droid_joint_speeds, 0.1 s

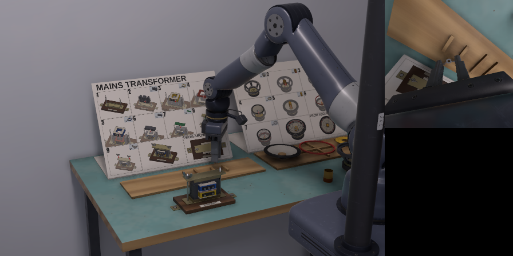R joints -14 56 69 0 54 -36, 592 138 46, 1 1 -100, -77 64 -1, 27. Torso joints 505. Base. Camera -784 857 689, 86 -40 -33, -42 -91 0

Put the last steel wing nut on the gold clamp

[-0.17, -0.40, 0.42, 0.00, -0.03, -0.31, 0.84, 0.000, 0.000, 0.000, 0.00]
